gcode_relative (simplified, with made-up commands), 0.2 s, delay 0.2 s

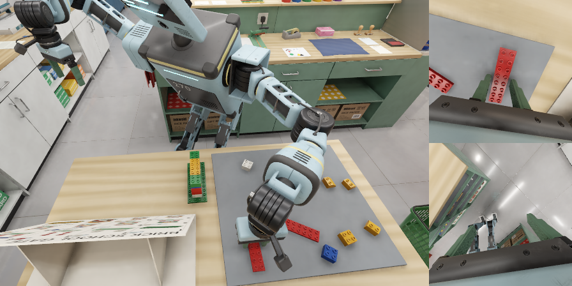R 434 -313 220, 0 0 -100, 0 -100 0, 110. L 573 501 28, 1 0 -100, 57 -82 1, 41. Base. Camera 789 495 625, -60 -33 -73, -49 87 0

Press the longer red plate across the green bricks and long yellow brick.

T2 G91 G1 X-0.1 Y-0.1 Z-0.6
